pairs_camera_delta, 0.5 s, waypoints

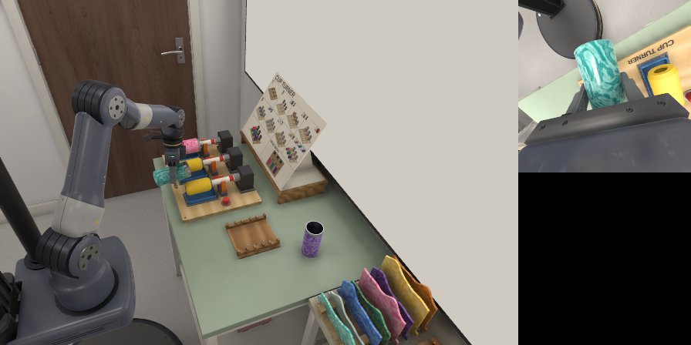R -306 10 1284, -9 86 50, -17 -51 84, 57. Base. Camera 977, 5 -76 -65

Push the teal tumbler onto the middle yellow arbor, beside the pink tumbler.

position x=-95 y=-8 z=+82 rotation rx=+5.4 ry=-18.9 rz=+6.3 grip=-10 | base forward=+0 left=+0 turn_left=+0.0
